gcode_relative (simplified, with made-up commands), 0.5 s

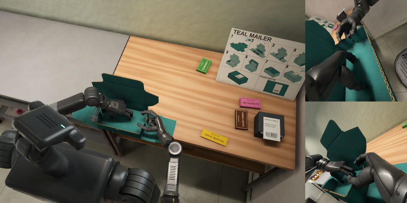R 373 -103 854, 3 99 -17, 99 0 16, 45, tips 26 22 124, 24 82 125, 8 82 125, -10 41 63, -21 40 57. L 385 19 796, 1 -1 -100, -24 97 -1, 79, tips 15 2 124, 24 -93 125, 6 -91 125, -10 -41 65, -22 -39 59. Base. Camera -88 -335 1969, 45 16 -88, 28 -96 -4

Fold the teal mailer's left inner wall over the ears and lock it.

T1 G91 G1 X0.7 Y0.0 Z-0.3 A0.0 B0.0 C0.0 S57.6
T1 M100 (thumb) -0.1 -1.2 0.2
T1 M100 (index) 0.0 1.5 0.0
T1 M100 (ring) 0.0 -1.0 0.5
T2 G91 G1 X-1.4 Y0.1 Z38.2 A0.0 B0.0 C0.0 S76.0
T2 M100 (index) -0.1 1.0 0.0
